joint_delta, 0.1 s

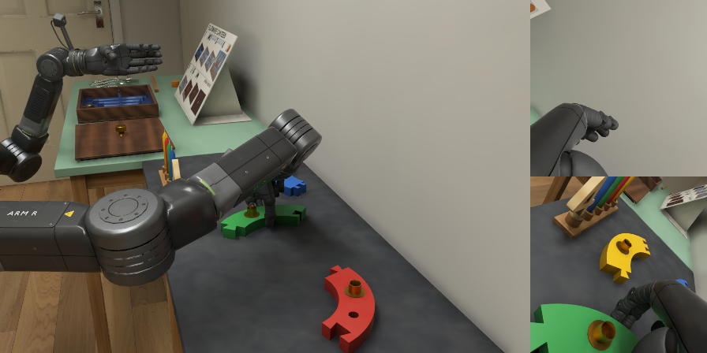R joints 113 41 -79 60 122 -80 -64, 668 -220 819, 6 8 -99, 11 99 8, 51, tips 15 14 124, 24 80 126, 7 79 125, -10 40 66, -21 39 60. L joints 66 45 -1 121 70 -55 99, 568 202 1072, 29 -95 9, -96 -29 -1, 96, tips 15 12 123, 21 -106 124, 4 -106 125, -13 -107 122, -28 -104 102. Torso joints 80. Camera 244 -996 1255, 45 81 -38, 87 -49 0

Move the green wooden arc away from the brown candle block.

R500500500500500500500497t500500500i500495500m500495500r500500500l500500500
